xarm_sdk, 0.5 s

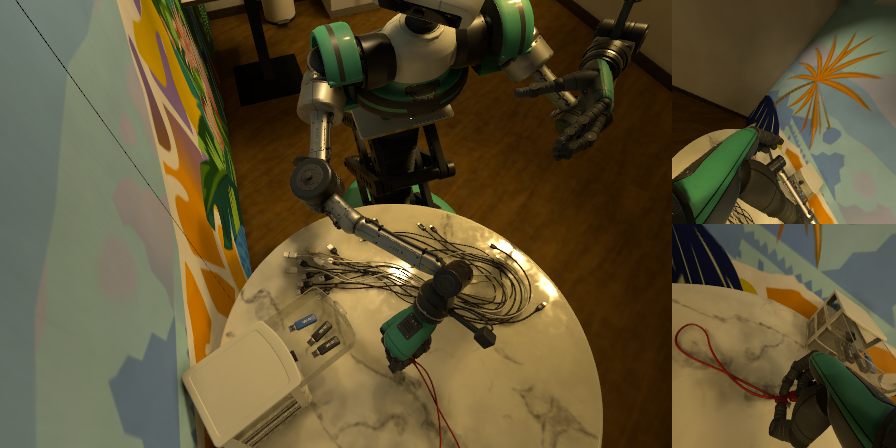R 690 -244 56, 11 2 -99, 26 -97 1, 5, tips 18 26 107, 20 49 108, 6 44 67, -10 41 60, -22 40 54. L 490 25 432, -1 -98 -21, -100 0 5, 96, tips 15 12 123, 21 -106 124, 4 -106 125, -13 -107 122, -28 -104 102. Camera 878 -379 859, -56 9 -82, 26 96 -7
right.set_servo_cartesian([689.6, -243.6, 56.2, 179.6, -6.2, 15.1])
right.set_gripper_position(46)
right.move_thumb(17.5, 26.4, 106.8)
right.move_index(20.2, 48.9, 107.6)
right.move_middle(6.3, 44.3, 67.5)
right.move_ring(-10.1, 41.4, 60.3)
right.move_little(-21.8, 40.0, 54.2)
left.set_servo_cartesian([489.9, 24.7, 431.9, 167.6, -77.6, -78.0])
left.set_gripper_position(850)
left.move_thumb(15.0, 12.0, 123.1)
left.move_index(21.1, -105.6, 124.2)
left.move_middle(4.0, -106.2, 125.3)
left.move_ring(-12.6, -106.9, 121.5)
left.move_little(-28.1, -104.4, 102.2)

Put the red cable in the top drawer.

right.set_servo_cartesian([678.0, -243.8, 138.1, 172.0, -4.8, 26.2])
right.set_gripper_position(16)
right.move_thumb(17.2, 28.9, 105.8)
right.move_index(20.2, 45.1, 104.8)
right.move_middle(6.2, 44.5, 67.3)
right.move_ring(-10.1, 41.5, 60.4)
right.move_little(-20.9, 40.8, 53.7)
left.set_servo_cartesian([489.7, 24.7, 432.0, 167.6, -77.6, -78.0])
